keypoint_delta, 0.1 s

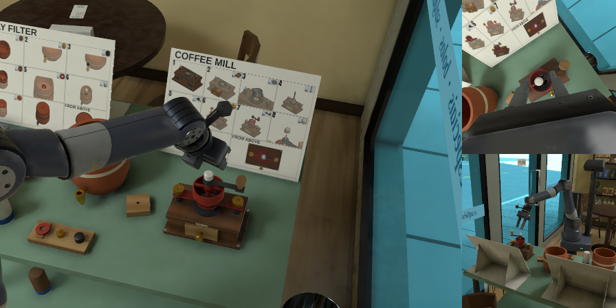R -10 754 725, 24 87 43, 86 1 -51, 44. Base. Camera 995, 3 71 70, 100 -4 0

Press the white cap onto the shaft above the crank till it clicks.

R523470476482501510517501490 B500500500
